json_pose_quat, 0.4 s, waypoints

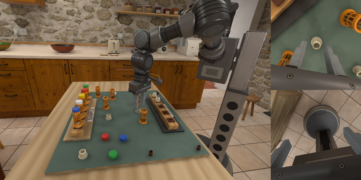R 317 14 1144, 0 0 -100, 0 -100 0, 110. L 268 653 902, 0 0 -100, 8 100 0, 38. Base. Camera -49 1160 1222, 52 -76 -38, -82 -58 5
{"right": {"position": [0.317, 0.014, 1.144], "rotation": [0.000, -1.000, 0.001, 0.000], "gripper": 0.110}, "left": {"position": [0.268, 0.653, 0.902], "rotation": [0.002, 0.042, 0.999, 0.000], "gripper": 0.038}, "base": [0.000, 0.000, 0.000]}

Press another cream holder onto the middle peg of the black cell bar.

{"left": {"position": [0.269, 0.655, 0.876]}}
